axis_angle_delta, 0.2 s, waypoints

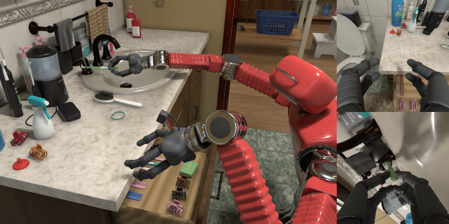R 1000 -198 897, 97 17 -18, -24 45 -86, 6, tips 18 -11 146, 18 11 147, -18 5 145, -18 -4 145. L 629 420 937, 85 0 -53, 0 -100 0, 62, tips 18 39 147, 18 -39 147, -18 -39 147, -18 39 147. Camera 413 917 1392, 23 -82 -52, -96 -27 -1

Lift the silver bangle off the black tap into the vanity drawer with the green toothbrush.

right position: -0.2 0.1 0.1; rotation: 0.30 -0.96 0.00 0.4; gripper: 0.0; thumb: 0.0 2.8 -1.6; index: 0.1 -4.7 -3.9; middle: 0.0 -3.8 -3.0; ring: 0.0 3.9 -3.1
left position: 0.0 0.0 0.0; gripper: 6.3; thumb: 0.0 0.0 0.0; index: 0.0 0.0 0.0; middle: 0.0 0.0 0.0; ring: 0.0 0.0 0.0
